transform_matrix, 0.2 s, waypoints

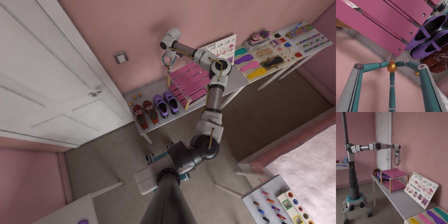R 689 -361 291, 7 6 -100, -17 98 4, 25, tips 0 -18 199, 16 9 199, -17 11 199. Base. Camera 34 -34 1168, 32 -16 -93, -44 -90 0
matrix: -0.983 -0.170 0.067 0.689 -0.167 0.984 0.057 -0.361 -0.075 0.045 -0.996 0.291; gripper: 0.025; thumb: 0.000 -0.018 0.199; index: 0.016 0.009 0.199; middle: -0.017 0.011 0.199
base: 0.000 0.000 0.000

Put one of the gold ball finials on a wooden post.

matrix: -0.983 -0.170 0.066 0.690 -0.167 0.984 0.057 -0.359 -0.075 0.045 -0.996 0.275; gripper: 0.010; thumb: 0.000 -0.007 0.195; index: -0.001 0.001 0.193; middle: 0.000 0.001 0.193
